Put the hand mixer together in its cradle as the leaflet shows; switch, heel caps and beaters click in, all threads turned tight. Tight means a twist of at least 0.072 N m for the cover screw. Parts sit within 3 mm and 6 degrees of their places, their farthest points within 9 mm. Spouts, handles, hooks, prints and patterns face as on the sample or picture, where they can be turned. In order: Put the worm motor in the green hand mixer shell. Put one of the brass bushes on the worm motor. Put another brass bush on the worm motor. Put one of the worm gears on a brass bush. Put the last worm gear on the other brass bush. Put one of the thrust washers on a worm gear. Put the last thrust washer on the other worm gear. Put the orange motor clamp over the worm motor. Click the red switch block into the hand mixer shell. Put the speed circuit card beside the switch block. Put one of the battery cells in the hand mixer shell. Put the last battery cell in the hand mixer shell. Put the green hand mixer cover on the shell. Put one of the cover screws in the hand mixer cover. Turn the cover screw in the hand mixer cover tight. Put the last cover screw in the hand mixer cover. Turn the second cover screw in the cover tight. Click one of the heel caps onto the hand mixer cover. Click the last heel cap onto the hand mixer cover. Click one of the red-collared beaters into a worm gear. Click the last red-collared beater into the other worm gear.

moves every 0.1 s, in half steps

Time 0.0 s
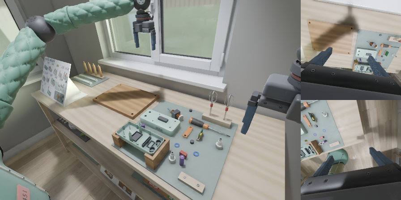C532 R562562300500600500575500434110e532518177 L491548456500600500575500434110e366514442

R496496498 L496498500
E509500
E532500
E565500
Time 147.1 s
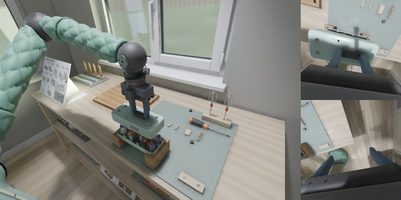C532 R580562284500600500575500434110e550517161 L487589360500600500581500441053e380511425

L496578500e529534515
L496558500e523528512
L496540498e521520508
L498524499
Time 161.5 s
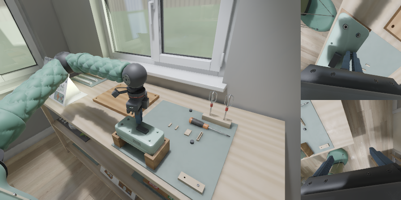C532 R580562284500600500575500434110e550517161 L482606373496600501530500595008e381556443

hold
L497498501500474500510e504492497
L498498499500446500506
L498498499500418500500e499486497
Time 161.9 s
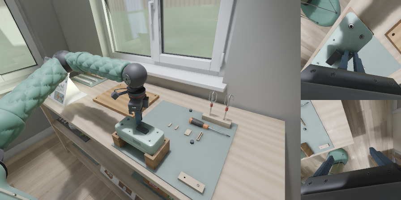C532 R580562284500600500575500434110e550517161 L482606373496600500506500600018e380554443

L497498501501398498500
L497498501501388498500e493480496
L496498500501386498500
L496496498501388498500e494476495
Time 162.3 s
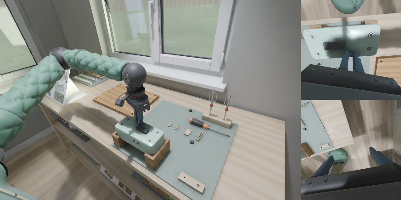C532 R580562284500600500575500434110e550517161 L482606373497600498432500573014e378550442

L498498499501386498500
L498498499500388500500e496472494
L497498501500384500500
L497496501501386498500e498470490
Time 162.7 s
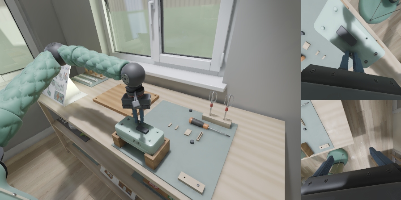C532 R580562284500600500575500434110e550517161 L482606373499600497401500511014e376544440

L497498501502386501500
L498498499502388501500e503470490
L498498499500386500500
L498496499500386500500e502466487
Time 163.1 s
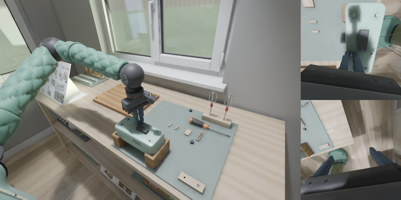C532 R580562284500600500575500434110e550517161 L482607373501600498432500427014e375537438

L497498501500386500500
L497498501502388501500e507464486
L497498501502388501500
L498496499500386500500e508464484
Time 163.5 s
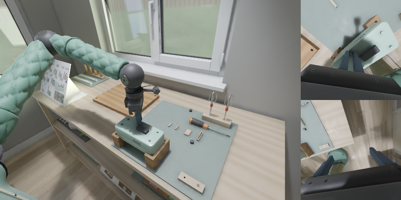C532 R580562284500600500575500434110e550517161 L483607373501600500507500400014e374529435

L496498498499388502500
L496496500499388502500e509462482
L497498501500386500500
L498498499500388500500e508462479
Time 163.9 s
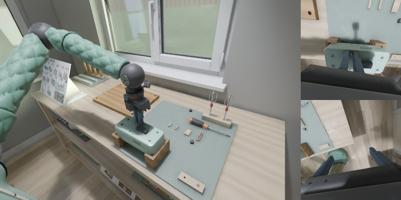C532 R580562284500600500575500434110e550517161 L482607373500600500570500429014e375521431

L496498498500386500500
L497496501500388500500e508458475
L497496501500388500500
L497498501501388498500e511454470
